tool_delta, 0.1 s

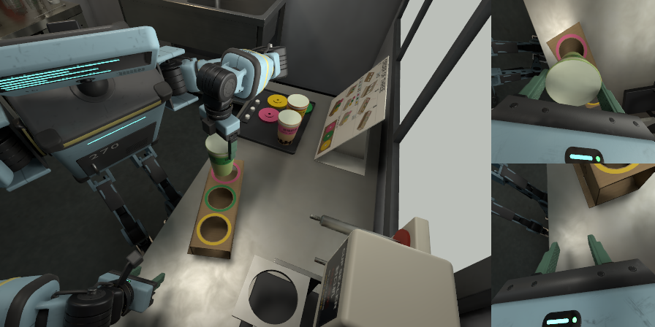R -221 678 195, 14 82 56, 97 0 -24, 55. L -54 536 513, 0 100 0, 68 0 -73, 87. Base. Camera 751, 3 77 64, 100 -3 0

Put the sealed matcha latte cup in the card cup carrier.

R500500500 L457530502499500499490 B500500500
